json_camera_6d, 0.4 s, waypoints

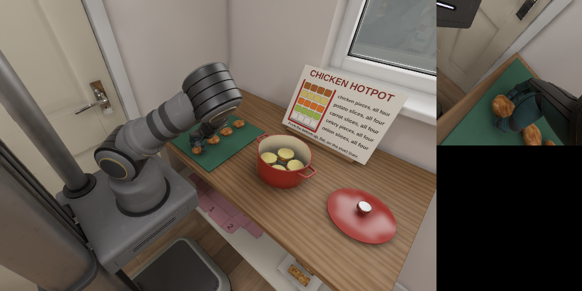R -79 12 893, 4 74 67, -66 -48 58, 38, tips 13 12 105, 18 62 105, 3 64 105. Base. Camera 625, -4 -74 -67
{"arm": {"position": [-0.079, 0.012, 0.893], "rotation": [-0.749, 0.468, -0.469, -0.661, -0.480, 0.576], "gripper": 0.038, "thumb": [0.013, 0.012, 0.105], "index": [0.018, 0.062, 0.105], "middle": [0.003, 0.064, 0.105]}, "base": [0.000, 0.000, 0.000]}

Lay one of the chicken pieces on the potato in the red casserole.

{"arm": {"position": [-0.059, -0.026, 0.848], "rotation": [-0.791, 0.433, -0.432, -0.610, -0.511, 0.606], "gripper": 0.023, "thumb": [0.013, 0.020, 0.104], "index": [0.018, 0.060, 0.105], "middle": [0.003, 0.061, 0.105]}, "base": [0.000, 0.000, 0.000]}
